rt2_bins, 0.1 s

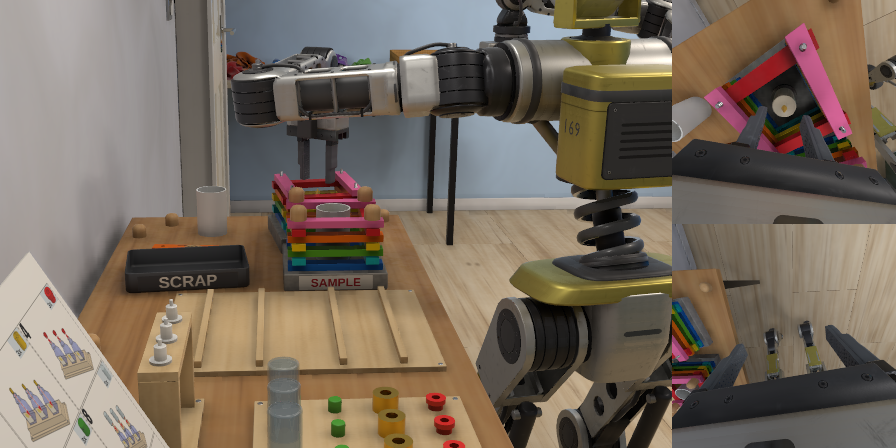R 402 -31 243, 0 0 -100, 0 -100 0, 110. L 417 345 119, 0 0 -100, -73 -68 0, 47. Base. Camera -1221 733 509, 93 -24 -28, -25 -97 1

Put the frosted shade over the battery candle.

0 128 128 128 128 128 128 0 130 134 132 128 128 128 146 128 128 128
